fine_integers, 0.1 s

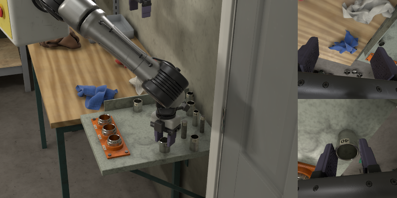R 360 -291 50, 0 0 -100, 39 -92 0, 41. L 563 239 329, 0 0 -100, 0 -100 0, 94. Camera -450 -1513 1057, 45 74 -50, 86 -51 1
35992,-29089,4960,-30746,-6312,-49,4125,56257,23938,32877,31415,11,4,9400

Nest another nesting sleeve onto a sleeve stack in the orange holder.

35987,-29070,4968,-30744,-6307,-52,2765,56256,23942,32878,31416,15,4,9400
